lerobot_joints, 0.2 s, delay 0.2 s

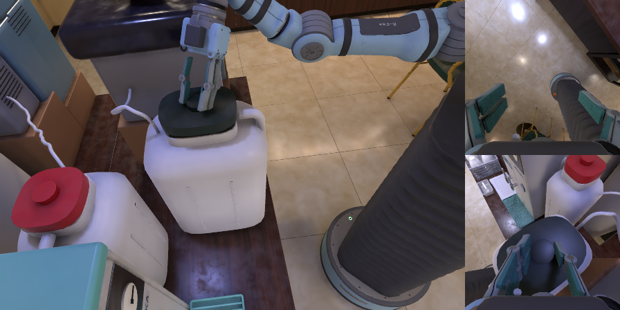R joints 77 58 51 47 -109 -41, 460 -578 1304, 58 12 -81, 20 -98 0, 42. L joints 105 19 3 -5 -108 -20, 522 387 1270, 0 0 -100, 0 -100 0, 120. Torso joints 487. Camera 728 -220 1680, -42 -43 -80, -63 77 -8
{"right_j1.pos": 77.0, "right_j2.pos": 57.7, "right_j3.pos": 50.9, "right_j4.pos": 47.1, "right_j5.pos": -108.7, "right_j6.pos": -41.2, "right_grip.pos": 35, "left_j1.pos": 105.5, "left_j2.pos": 19.2, "left_j3.pos": 2.8, "left_j4.pos": -5.3, "left_j5.pos": -107.5, "left_j6.pos": -20.2, "left_grip.pos": 100, "t1.pos": 486.7}

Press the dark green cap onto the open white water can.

{"right_j1.pos": 73.0, "right_j2.pos": 58.5, "right_j3.pos": 51.9, "right_j4.pos": 50.1, "right_j5.pos": -106.3, "right_j6.pos": -40.6, "right_grip.pos": 27, "left_j1.pos": 104.3, "left_j2.pos": 19.1, "left_j3.pos": 5.2, "left_j4.pos": -5.0, "left_j5.pos": -108.8, "left_j6.pos": -20.2, "left_grip.pos": 100, "t1.pos": 486.6}
